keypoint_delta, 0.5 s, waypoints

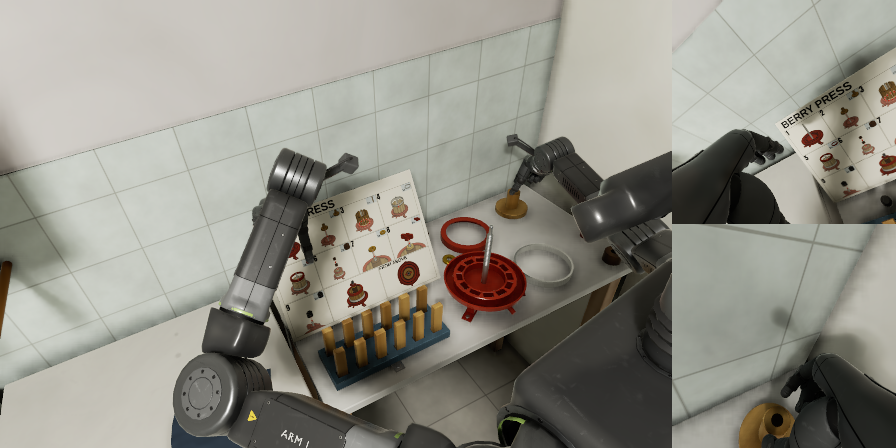R 438 791 1103, -33 93 17, 46 0 89, 29, tips 15 16 124, 15 76 125, 6 44 74, -10 40 66, -21 39 60. L -137 546 647, 0 100 0, 54 0 -84, 96, tips 15 12 123, 21 -106 124, 4 -106 125, -13 -107 122, -28 -104 102. Base. Camera 883, -7 62 78, 99 10 0

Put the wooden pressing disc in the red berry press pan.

R500508500498501496503500504t500498500i500503500m500500500r500500501l500500500 L500500500500500500500500500 B500500500
